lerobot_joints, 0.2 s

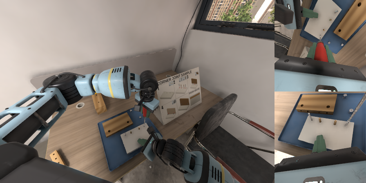R joints 57 26 -68 117 -148 56 9, 392 51 37, 30 66 -69, 92 -40 1, 0. L joints 110 20 -87 95 -95 91 -135, 491 47 165, 0 0 -100, 50 87 0, 27. Torso joints 415. Base. Camera 189 20 581, 74 18 -65, 23 -97 0
{"right_j1.pos": 56.7, "right_j2.pos": 26.4, "right_j3.pos": -67.7, "right_j4.pos": 117.4, "right_j5.pos": -147.8, "right_j6.pos": 56.4, "right_j7.pos": 8.9, "right_grip.pos": 0, "left_j1.pos": 110.2, "left_j2.pos": 19.7, "left_j3.pos": -87.2, "left_j4.pos": 94.8, "left_j5.pos": -95.1, "left_j6.pos": 91.2, "left_j7.pos": -135.2, "left_grip.pos": 24, "t1.pos": 415.3, "forward.pos": 0.0, "left.pos": 0.0, "turn_left.pos": 0.0}

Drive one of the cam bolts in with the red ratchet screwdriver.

{"right_j1.pos": 56.8, "right_j2.pos": 26.2, "right_j3.pos": -68.0, "right_j4.pos": 116.5, "right_j5.pos": -147.6, "right_j6.pos": 56.8, "right_j7.pos": 8.8, "right_grip.pos": 0, "left_j1.pos": 109.3, "left_j2.pos": 19.7, "left_j3.pos": -87.0, "left_j4.pos": 94.6, "left_j5.pos": -96.0, "left_j6.pos": 91.2, "left_j7.pos": -106.3, "left_grip.pos": 0, "t1.pos": 414.0, "forward.pos": 0.0, "left.pos": 0.0, "turn_left.pos": 0.0}
